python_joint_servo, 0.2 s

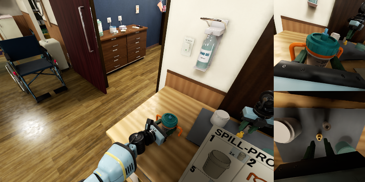R joints 90 75 -92 74 -88 69 31, 437 -601 80, 1 1 -100, -55 -84 -1, 29. L joints 51 -13 -52 46 -52 17 -111, 533 -239 62, 45 -89 -11, -89 -46 1, 65. Torso joints 472. Base. Camera 154 -13 622, 77 -11 -63, -14 -99 0
right.servo_j([1.566, 1.307, -1.611, 1.283, -1.541, 1.210, 0.549])
right.gripper.move(0.029)
left.servo_j([0.897, -0.229, -0.912, 0.808, -0.904, 0.295, -1.937])
left.gripper.move(0.065)
torso.move(0.472)
base.move(0.000, 0.000, 0.000)

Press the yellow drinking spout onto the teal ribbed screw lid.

right.servo_j([1.554, 1.301, -1.615, 1.277, -1.543, 1.194, 0.549])
left.servo_j([0.897, -0.228, -0.913, 0.809, -0.905, 0.294, -1.936])
left.gripper.move(0.055)
